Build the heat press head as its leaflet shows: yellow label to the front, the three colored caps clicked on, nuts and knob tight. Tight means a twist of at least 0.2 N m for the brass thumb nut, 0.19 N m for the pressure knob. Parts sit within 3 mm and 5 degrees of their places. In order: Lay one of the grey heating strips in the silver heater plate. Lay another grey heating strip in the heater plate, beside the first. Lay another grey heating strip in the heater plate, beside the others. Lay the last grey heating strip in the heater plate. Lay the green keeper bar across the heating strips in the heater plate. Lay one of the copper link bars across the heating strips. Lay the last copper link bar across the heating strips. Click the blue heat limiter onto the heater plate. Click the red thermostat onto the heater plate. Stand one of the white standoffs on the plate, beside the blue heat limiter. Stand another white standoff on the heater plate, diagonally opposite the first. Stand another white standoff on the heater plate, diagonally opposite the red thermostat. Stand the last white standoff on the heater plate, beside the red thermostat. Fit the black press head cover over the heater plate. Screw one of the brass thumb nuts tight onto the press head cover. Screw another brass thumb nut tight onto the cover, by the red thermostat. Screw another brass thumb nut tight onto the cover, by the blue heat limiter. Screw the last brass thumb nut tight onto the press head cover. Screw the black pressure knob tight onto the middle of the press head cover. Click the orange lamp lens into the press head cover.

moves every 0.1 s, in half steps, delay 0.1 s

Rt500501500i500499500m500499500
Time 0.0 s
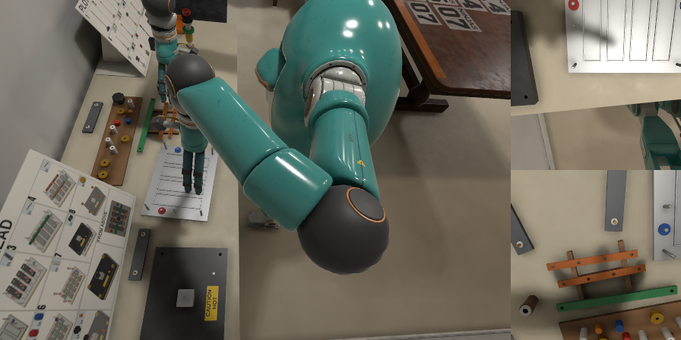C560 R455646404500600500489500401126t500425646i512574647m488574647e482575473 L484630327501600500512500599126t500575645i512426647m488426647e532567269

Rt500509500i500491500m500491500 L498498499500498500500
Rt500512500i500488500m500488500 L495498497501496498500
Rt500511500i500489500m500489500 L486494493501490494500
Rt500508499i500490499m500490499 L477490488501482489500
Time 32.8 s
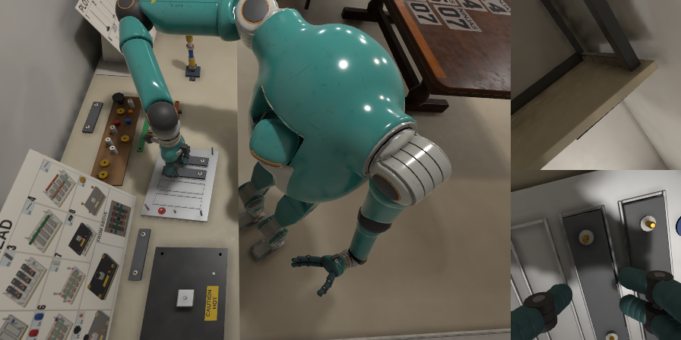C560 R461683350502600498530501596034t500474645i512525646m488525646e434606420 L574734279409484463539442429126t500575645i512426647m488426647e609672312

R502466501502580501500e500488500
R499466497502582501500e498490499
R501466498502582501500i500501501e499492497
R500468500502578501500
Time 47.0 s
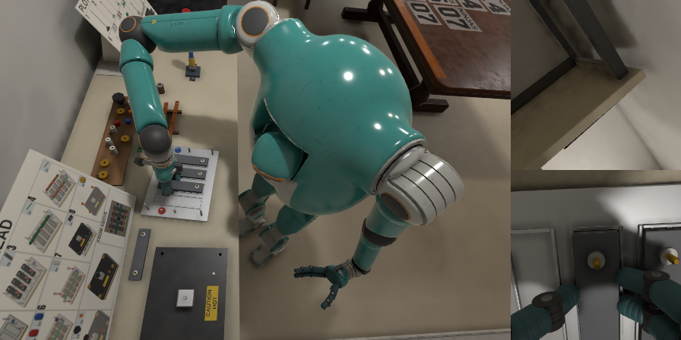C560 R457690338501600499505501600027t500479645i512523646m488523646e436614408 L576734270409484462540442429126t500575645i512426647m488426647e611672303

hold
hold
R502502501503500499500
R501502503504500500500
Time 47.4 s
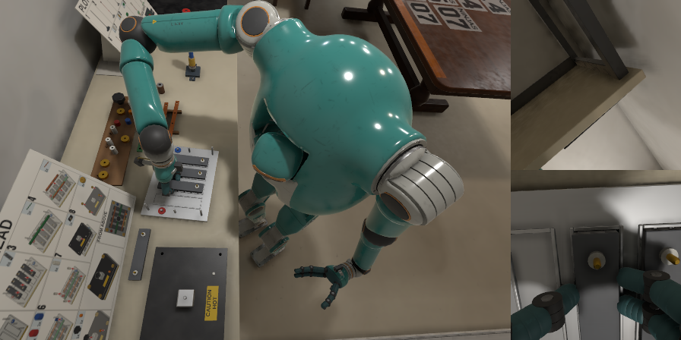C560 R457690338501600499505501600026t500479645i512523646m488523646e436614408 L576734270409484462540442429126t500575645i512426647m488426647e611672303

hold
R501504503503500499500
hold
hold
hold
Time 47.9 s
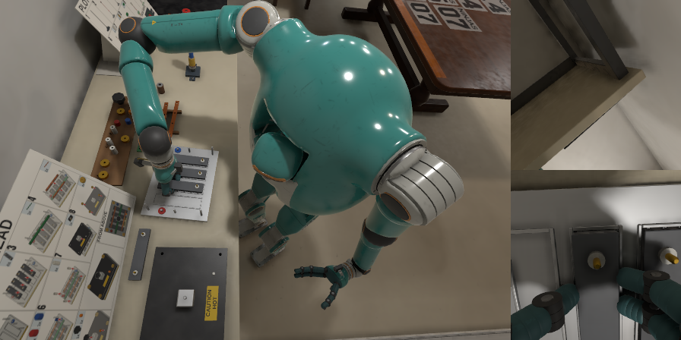C560 R457690338501600501505499600026t500479645i512523646m488523646e436614407 L576734270409484462540442429126t500575645i512426647m488426647e611672303

R501502503503500499500
R501502503505502498500
hold
R501504503
hold
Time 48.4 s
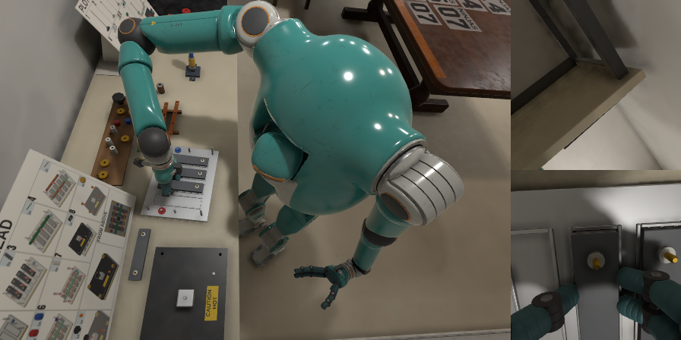C560 R457690338501600503506497600026t500479645i512523646m488523646e436614406 L576734270409484462540442429126t500575645i512426647m488426647e611672303

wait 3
R502502505
hold
R501504503
hold
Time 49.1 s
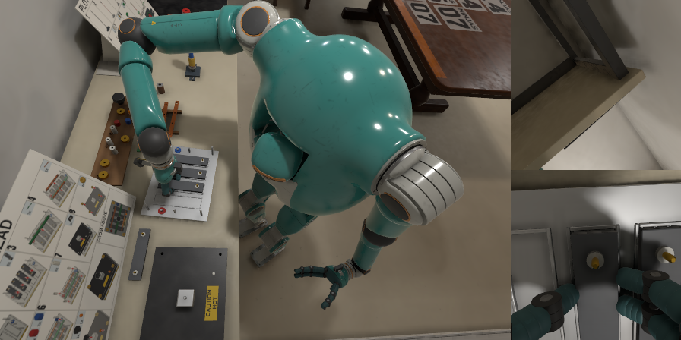C560 R457690338501600503506497600027t500479645i512523646m488522646e436614407 L576734270409484462540442429126t500575645i512426647m488426647e611672303

hold
hold
R501500503500500500500
R502500501497500501500
R502502501
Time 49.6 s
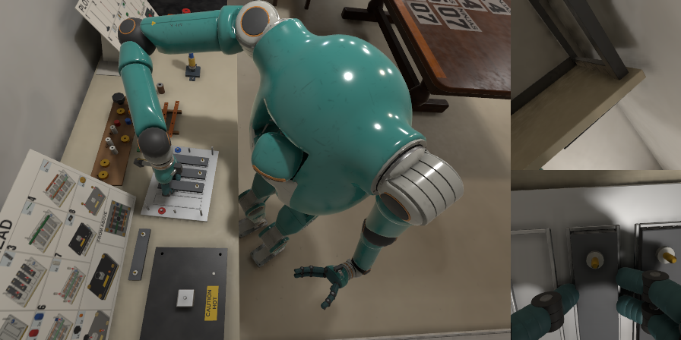C560 R457690338501600503506497600027t500479645i512523646m488522646e436614407 L576734269409484462540442429126t500575645i512426647m488426647e611672303

hold
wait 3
R502502501t500507498i500494499m500494499
Rt500501500i500499500m500499500
Rt500499500i500502500m500502500
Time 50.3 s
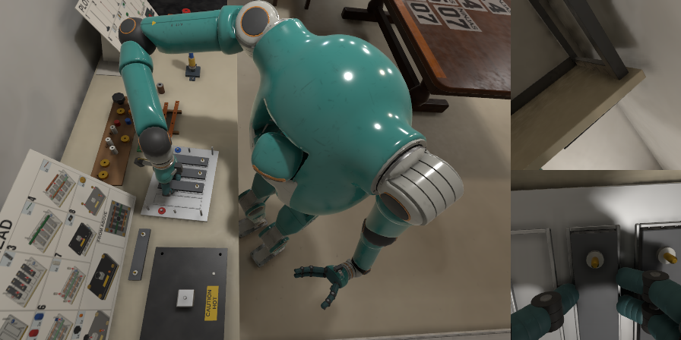C560 R457690338501600502506498600028t500478645i512523647m488523646e436614407 L576734270409484462540442429126t500575645i512426647m488426647e611672303

Rt500497500i500503500m500503500
hold
hold
Ri500502500
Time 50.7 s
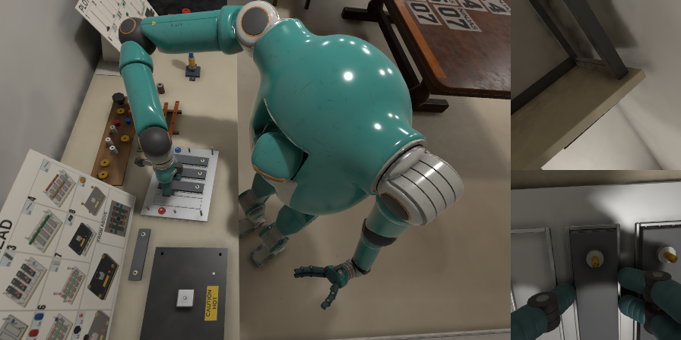C560 R458690338501600502506498600032t500476645i512524646m488525646e436614407 L576734270409484462540442429126t500575645i512426647m488426647e611672303

Rt500499500i500503500m500502500
hold
Ri500503500m500502500
R500492500m500502500
R500480500t500498500i500503501
R498466499499490502500t500498500i500501501m500500501
R497456496499474502500i500499500m500499500
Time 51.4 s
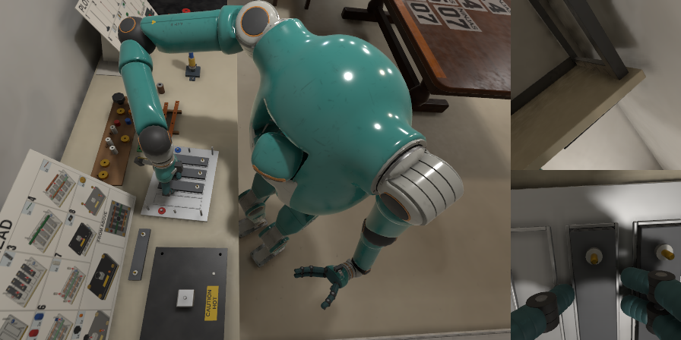C560 R458687338501600502505498600035t500475645i512527647m488527646e435612407 L576734270409484462540442429126t500575645i512426647m488426647e611672303

R494450486500460500500i500498500m500499500
R491448473498448499500m500499500
R487454460498444499500e491464466
R483462451500444500500
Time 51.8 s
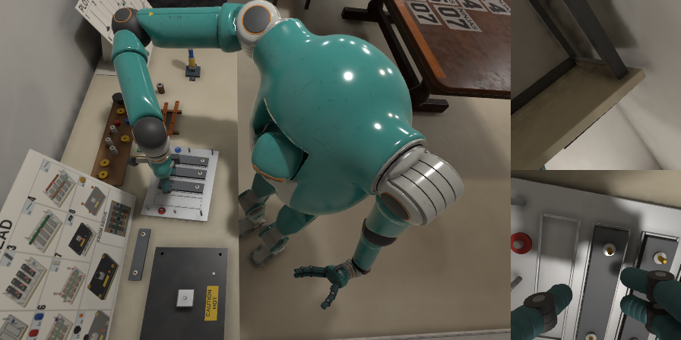C560 R456677334500600501473499596035t500474645i512526647m488526646e434605403 L576734270409484462540442429126t500575645i512426647m488426647e611672303

R479474444500442500500
R479482440500442500500
R479490440498442499500
R480494438498442499500
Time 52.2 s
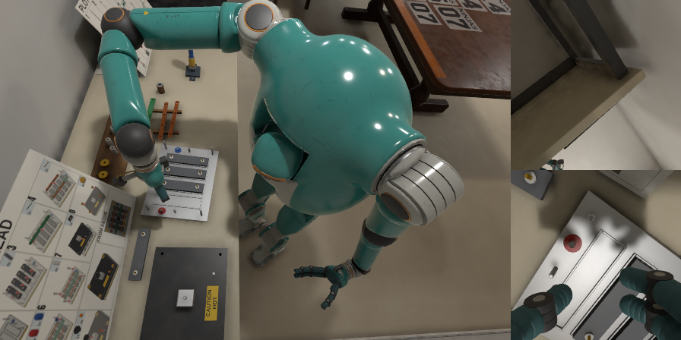C560 R452671322500600501435499576035t500473645i512526647m488526646e433602392 L576734270409484462540442429126t500575645i512426647m488426647e611672303

R478498437497442501500
R478500437497444501500
R478500437497444501500
R478500437500442500500
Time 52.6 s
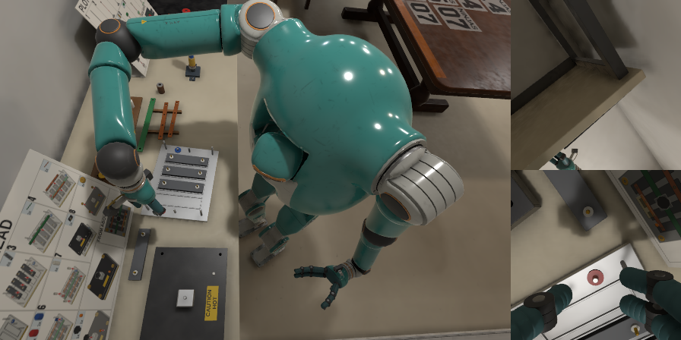C560 R448671310500600500412500547035t500473645i512526647m488526646e434603383 L576734270409484462540442429126t500575645i512426647m488426647e611672303

R480502442500446500500
R484504449498452499500
R486508461497464501500
R490514479499478502500
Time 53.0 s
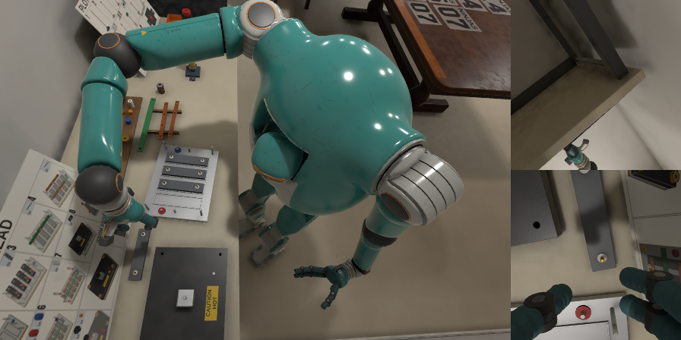C560 R444672297501600500400501509035t500473645i512526647m488526646e436603372 L576734269409484462540442429126t500575645i512426647m488426647e611672303

R497516492499490502500
hold
R500502500
R500500500500500500500
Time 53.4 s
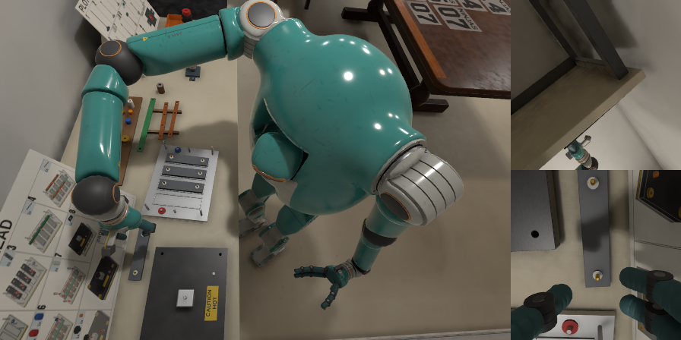C560 R443674294500600499400500498035t500473645i512526647m488526646e438604369 L576734270409484462540442429126t500575645i512426647m488426647e611672303

hold
Rt500495500i500504500m500505500
hold
Rm500504500
hold
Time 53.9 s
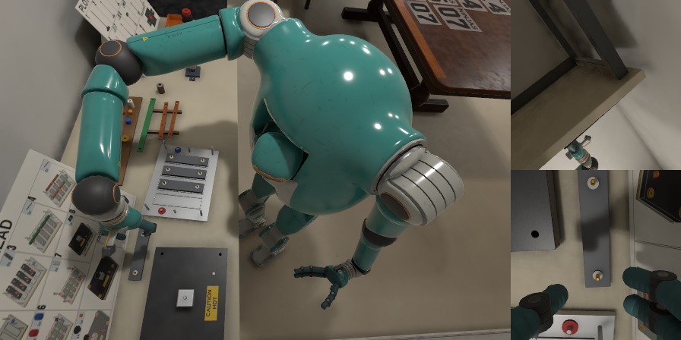C560 R443674294500600499400500498042t500470645i512529647m488529647e438604369 L576734270409484462540442429126t500575645i512426647m488426647e611672303

R500510500
R499528502
R500550504
R499568506
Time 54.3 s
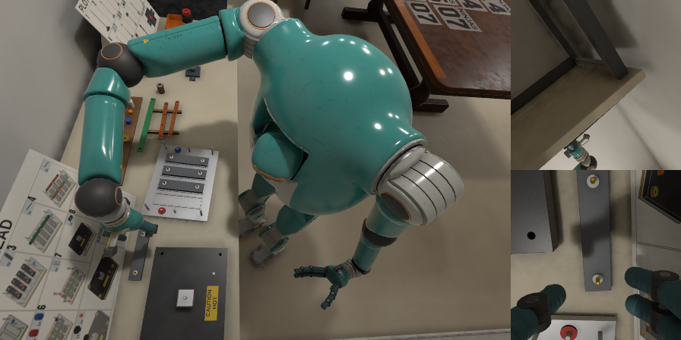C560 R443678294500600499400500498044t500469645i512530647m488530647e438606369 L576734270409484462540442429126t500575645i512426647m488426647e611672303

R498570504
R499556502
R500538500500500500500
R500526500
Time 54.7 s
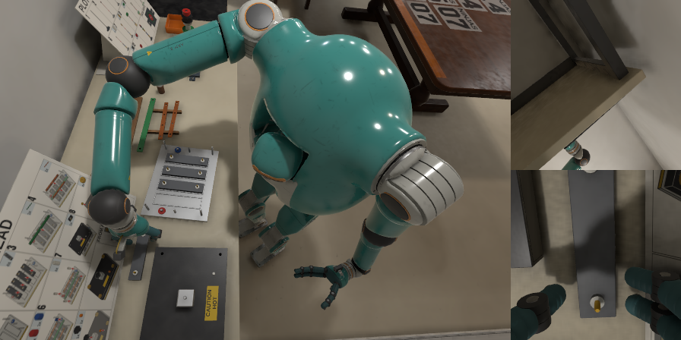C560 R443691295500600500400500498044t500469645i512530647m488530647e440613368 L576734269409484462540442429126t500575645i512426647m488426647e611672303

R500516500
hold
Ri500501500
hold
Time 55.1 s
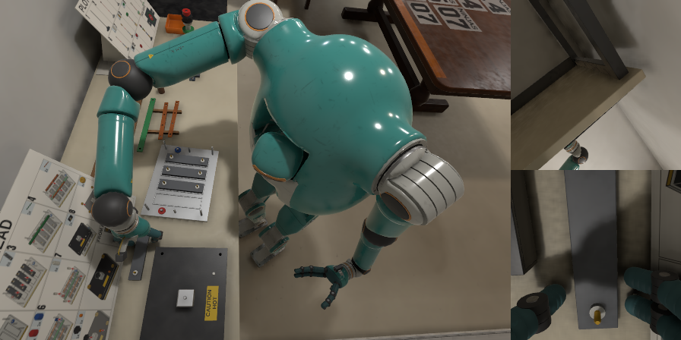C560 R443694295500600499400500498043t500469645i512529646m488530646e440615368 L576734270409484462540442429126t500575645i512426647m488426647e611672303

Ri500502500
Rt500504500i500496500m500496500
hold
Rt500504500
Rt500504500i500496500m500496500
Rt500504500i500496500m500496500
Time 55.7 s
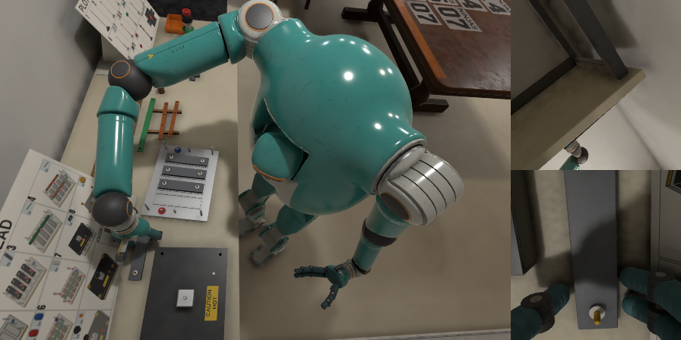C560 R443694295500600499400500498037t500472645i512525646m488527646e440615368 L576734270409484462540442429126t500575645i512426647m488426647e611672303

Rt500504500i500496500m500496500
Rt500504500i500496500m500496500
Rt500504500i500501500m500496500
Rt500504500m500496500
Rt500501500i500500501m500501500
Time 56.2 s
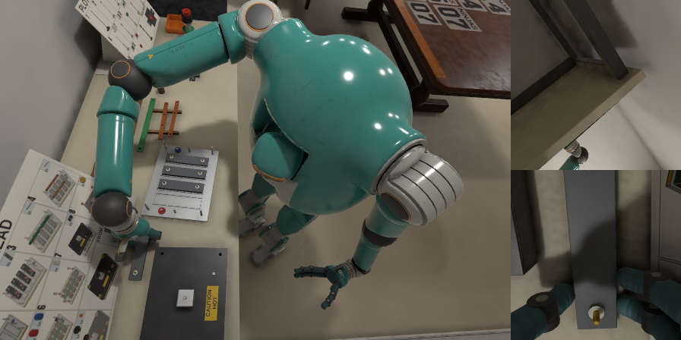C560 R443694295500600499400500498030t500476645i512524647m488523646e440615368 L576734270409484462540442429126t500575645i512426647m488426647e611672303

Rt500505498i500495499m500496499
Rt500511497i500490498m500492498
Rt500515495i500488497m500488497
hold
R502496501t500514495i500489497m500488497
R502482501
R502462501500506500500
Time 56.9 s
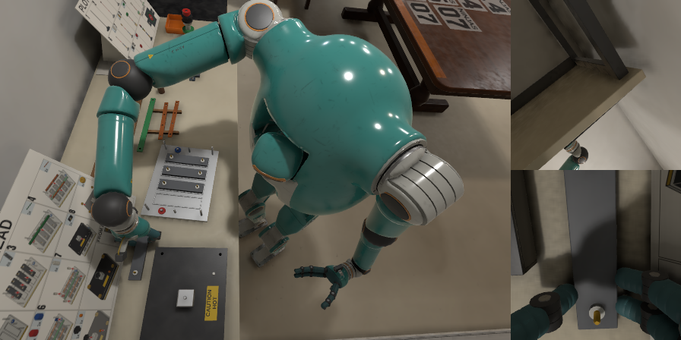C560 R443694295500600500400500498027t500478645i512522646m488522646e440615368 L576734270409484462540442429126t500575645i512426647m488426647e611672303

R504444502500516500500
R507434508500530500500
R515430515501548498500t500511497i500492498m500490497
R524436524501558498500t500506499i500494499m500494499
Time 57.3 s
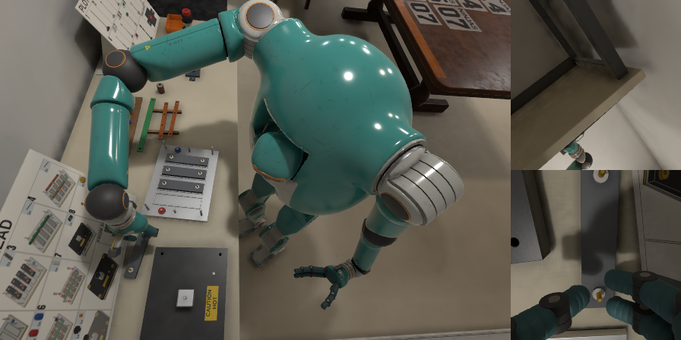C560 R444683296500600499401500510007t500489641i512513644m488513644e438609370 L576734270409484462540442429126t500575645i512426647m488426647e611672303

R533446533500560500500t500493505i500504503m500504503
R522468523500538500500t500495505i500502503m500502503
Rt500496504i500501503m500501503
Rt500502501i500498501m500498501
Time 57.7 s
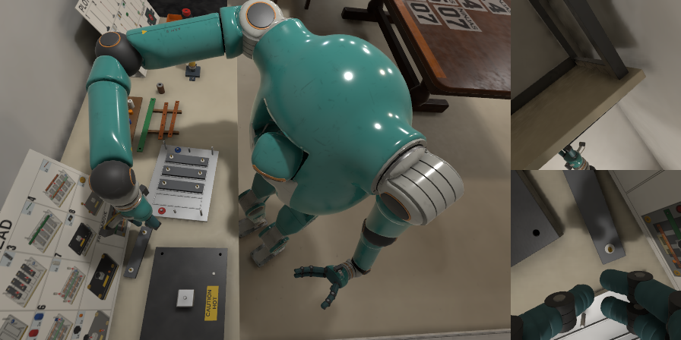C560 R449671301499600499411500547007t500488644i512512645m488512645e436604375 L576734270409484462540442429126t500575645i512426647m488426647e611672303

R500500500500500500500t500504501i500496501m500496501
Rt500504500i500495500m500495500
Rt500504500i500495500m500495500
Rt500501499i500498499m500499499
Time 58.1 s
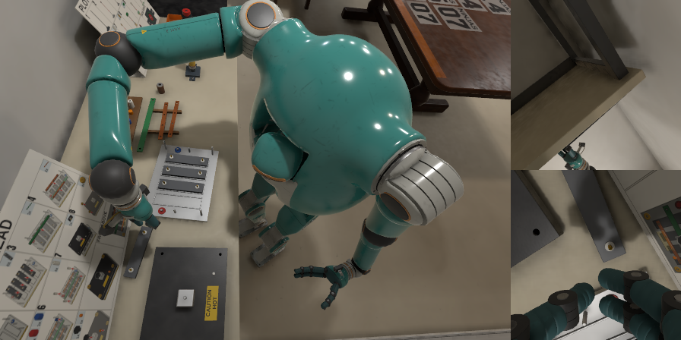C560 R449671301500600499412500547001t500491646i512509647m488509647e436604375 L576734269409484462540442429126t500575645i512426647m488426647e611672303

Rt500507497i500495498m500495498
Rt500512495i500491496m500491496
R500498500t500513494i500490496m500490496
R500488500t500502498i500500499m500499499
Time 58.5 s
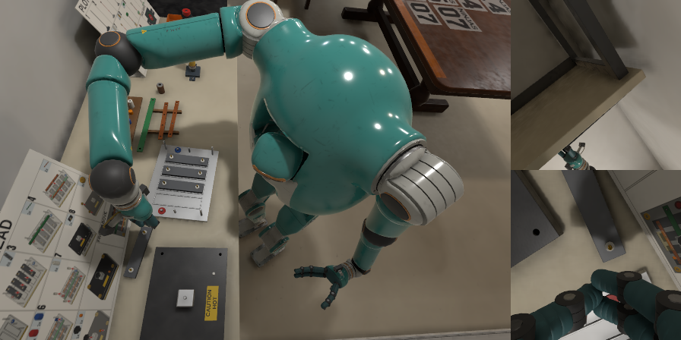C560 R449671301500600499412500547000t500497644i512504645m488504645e436604375 L576734270409484462540442429126t500575645i512426647m488426647e611672303

R499478497500504500500t500484501i500515501m500515501
R498482495500524500500t500475502i500520501m500520501
R495492493500546500500t500476502i500524501m500524501
R494498490500564500500t500484501i500516501
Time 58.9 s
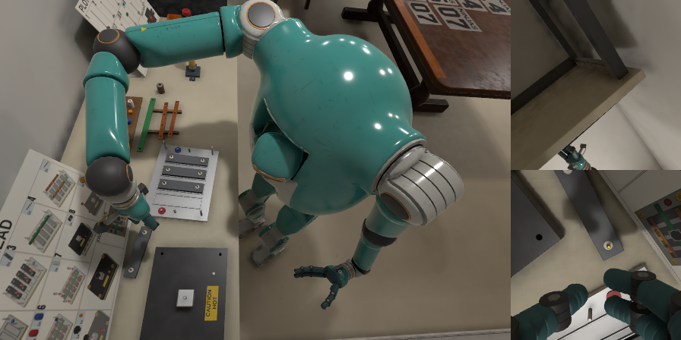C560 R448668300500600499421500562027t500477645i512521646m488521646e435602375 L576734270409484462540442429126t500575645i512426647m488426647e611672303

R491498486500576500500t500492500
R492498485500584500500
R492498485500586500500
R491500486501584498500
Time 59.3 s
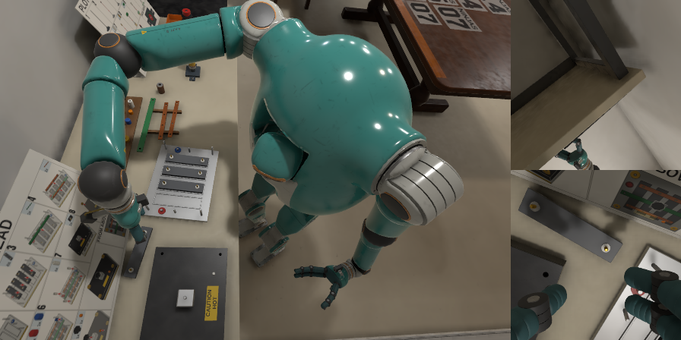C560 R447667298499600499463500593043t500469645i512529647m488530646e436603373 L576734270409484462540442429126t500575645i512426647m488426647e611672303

R489502486501584498500
R492502485500586500500
R492502485502586501500
R491502486502586501500
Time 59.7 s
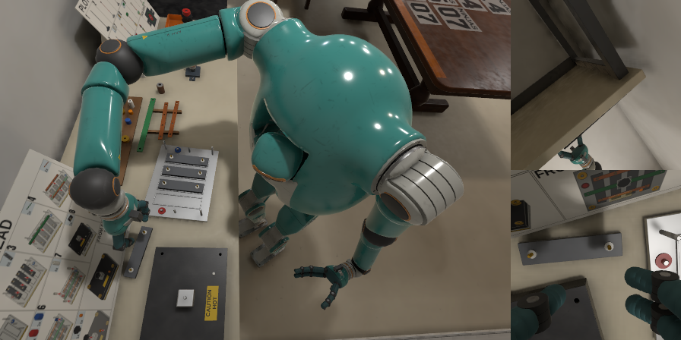C560 R445667295500600500526500597044t500469645i512530647m488530646e437604370 L576734270409484462540442429126t500575645i512426647m488426647e611672303

R491504486500584500500
R490508488499586502500
R492512489500586500500
R496512491500584500500
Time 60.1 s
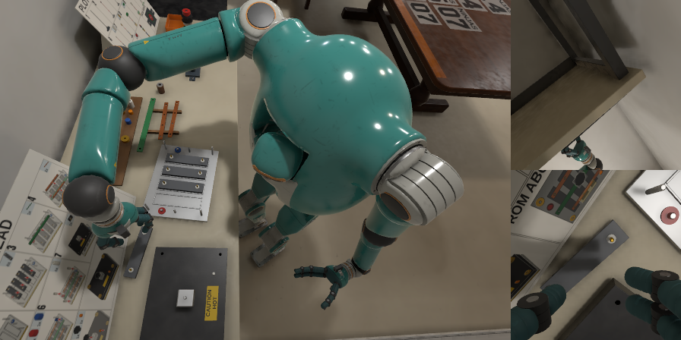C560 R443669292500600500579500562044t500469645i512530647m488530646e439606367 L576734270409484462540442429126t500575645i512426647m488426647e611672303

R495514493500584500500
R498514495499578502500
R499516497500570500500
R500518500500548500500
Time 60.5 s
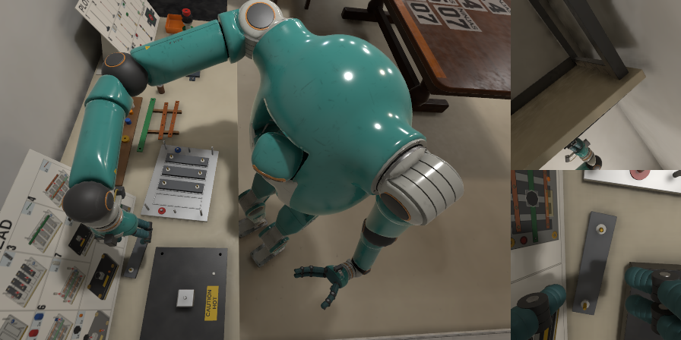C560 R442672290500600500600500506044t500469645i512530647m488530646e440609365 L576734270409484462540442429126t500575645i512426647m488426647e611672303

R500518500500526500500
R500512500500510500500
hold
hold
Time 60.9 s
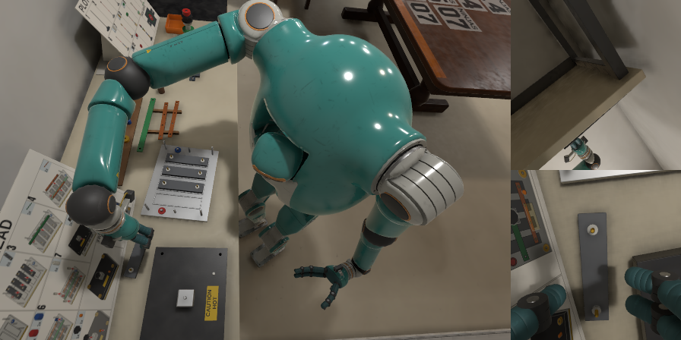C560 R442675290500600500599500488044t500469645i512530647m488530646e440611365 L576734270409484462540442429126t500575645i512426647m488426647e611672303

hold
R498518499
R496538500500502500500
R497560501
R498568499497500501500
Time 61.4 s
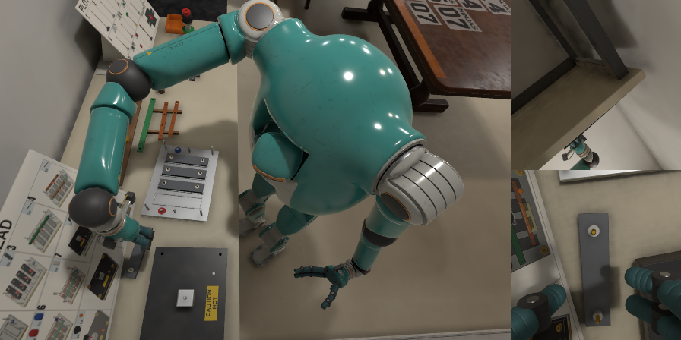C560 R442680290501600500599499487044t500469645i512530647m488530646e442615365 L576734270409484462540442429126t500575645i512426647m488426647e611672303

R498562499
R498546499
R500530500
R500520500
